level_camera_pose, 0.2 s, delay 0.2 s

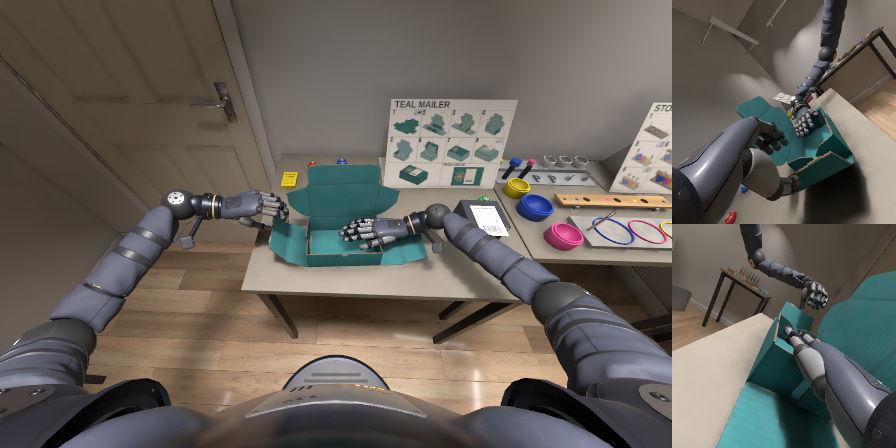R 101 605 360, -46 88 -13, -89 -46 4, 29, tips 56 104 74, 27 144 97, 4 153 101, -17 145 97, -40 123 85. L -164 484 372, 57 81 14, -81 58 -7, 49, tips 15 -16 124, 21 -79 125, 4 -80 125, -12 -79 122, -28 -82 109. Base. Head 0 53. Camera 607, 0 80 61, 100 0 0
R525651340454588487411454504029t500500500i500500500m500500500r500500500l500500500 L459621343557581514419558493049t500500500i500500500m500500500r500500500l500500500 B500500500 E500500

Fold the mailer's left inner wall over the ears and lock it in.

R526653340454588486411454504030t500500501i501500500 L439628346542587525411545496048i500501500m500501500l500501501 E501500
